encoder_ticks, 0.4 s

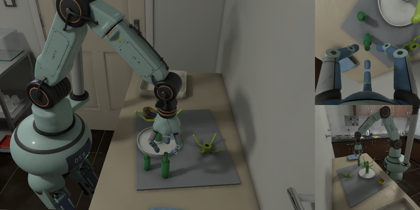R joints -8 19 109 -1 45 -38, 439 60 162, -1 0 -100, 69 72 0, 48, tips 0 -32 146, 28 16 147, -28 16 147. Torso joints 284. Base. Camera 725 -580 818, -37 74 -56, 89 45 0
1962,2259,3292,2037,2564,1615,48,0,-32,146,28,16,147,-28,16,147,284,0,0,2048

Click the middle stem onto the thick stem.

1964,2307,3304,2037,2503,1614,49,0,-32,147,29,17,147,-28,16,147,284,0,0,2048
